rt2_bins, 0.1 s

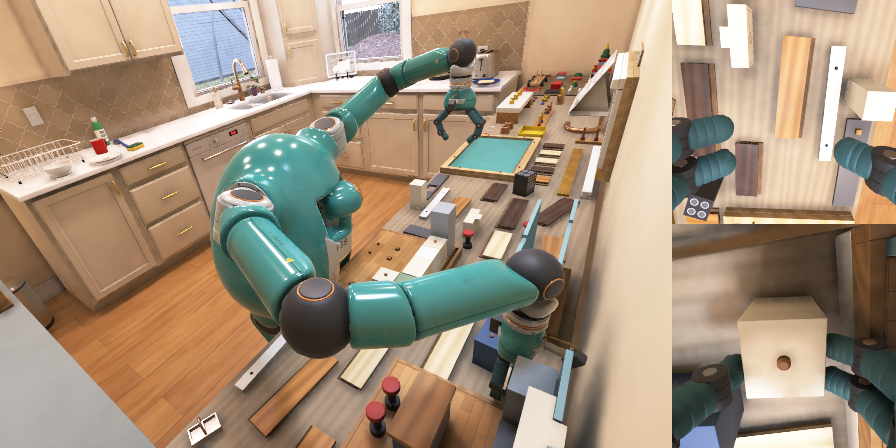R 530 -288 69, 0 0 -100, -38 -93 0, 43, tips 0 -30 145, 12 30 146, -12 30 146. L 401 361 278, 0 -1 -100, -96 28 0, 57, tips 0 38 135, 12 -36 136, -12 -36 137. Base. Camera 439 -715 639, -35 79 -51, 93 33 -13

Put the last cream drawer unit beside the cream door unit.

0 128 128 128 128 128 128 199 128 128 128 128 129 128 128 128 128 128 128 128 128 128 128 139 128 128 128 128 128 128 128 128 128 128 128 128
